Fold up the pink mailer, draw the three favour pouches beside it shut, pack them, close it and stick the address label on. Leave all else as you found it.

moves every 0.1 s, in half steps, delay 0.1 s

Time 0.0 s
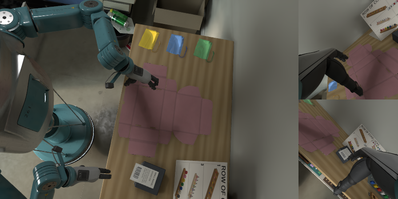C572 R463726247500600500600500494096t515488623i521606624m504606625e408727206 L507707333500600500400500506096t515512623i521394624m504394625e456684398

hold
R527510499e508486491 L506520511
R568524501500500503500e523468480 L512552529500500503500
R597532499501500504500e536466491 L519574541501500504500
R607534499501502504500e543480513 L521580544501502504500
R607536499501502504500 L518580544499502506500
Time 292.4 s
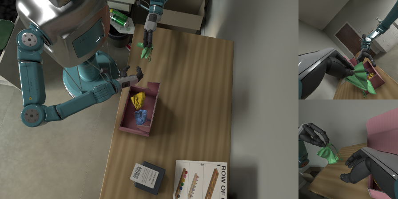C572 R498739367513547587599500485032t515523625i521570625m504570626e400726302 L513717387491581443512558581000t512461625i521452625m502451624e533740486

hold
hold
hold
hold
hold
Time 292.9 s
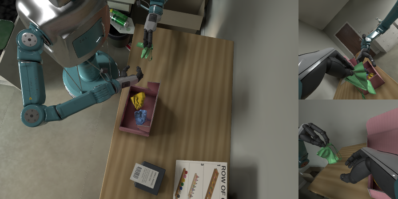C572 R498739367513547587599500485032t515523625i521570625m504570626e400726302 L513717387491581443512558581000t512461625i521452625m502451624e533740486

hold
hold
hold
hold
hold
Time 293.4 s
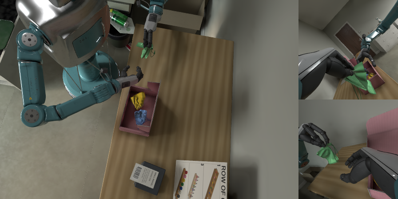C572 R498739367513547587599500485032t515523625i521570625m504570626e400726302 L513717387491581443512558581000t512461625i521452625m502451624e533740486

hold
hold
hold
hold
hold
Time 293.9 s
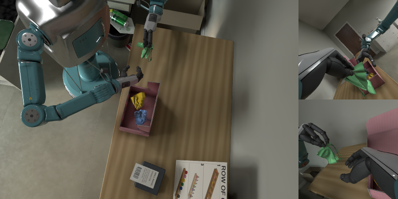C572 R498739367513547587599500485032t515523625i521570625m504570626e400726302 L513717387491581443512558581000t512461625i521452625m502451624e533740486

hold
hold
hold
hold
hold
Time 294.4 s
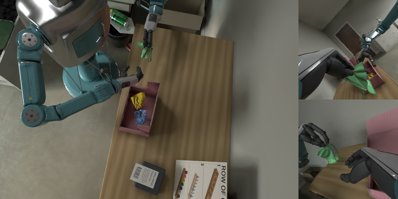C572 R498739367513547587599500485032t515523625i521570625m504570626e400726302 L513717387491581443512558581000t512461625i521452625m502451624e533740486

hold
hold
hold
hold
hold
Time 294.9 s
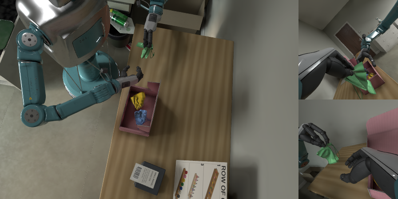C572 R498739367513547587599500485032t515523625i521570625m504570626e400726302 L513717387491581443512558581000t512461625i521452625m502451624e533740486

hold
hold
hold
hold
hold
